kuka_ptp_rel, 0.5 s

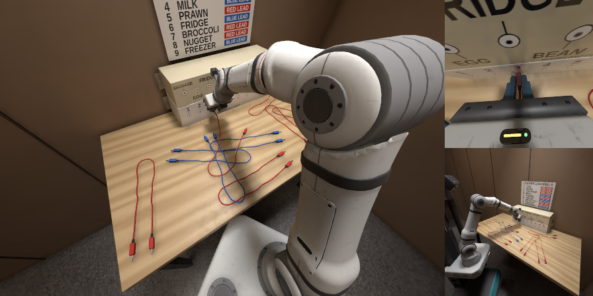R joints -45 19 101 16 27 -23, 483 468 69, 30 48 -82, 84 -55 -1, 11. Torso joints 286. Base. Head 26 52. Camera -9 181 491, 56 27 -78, 43 -90 0

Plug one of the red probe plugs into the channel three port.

PTP_REL {A1 0.07, A2 -0.21, A3 0.24, A4 0.16, A5 -0.05, A6 -0.21}
GRIP(0.0)
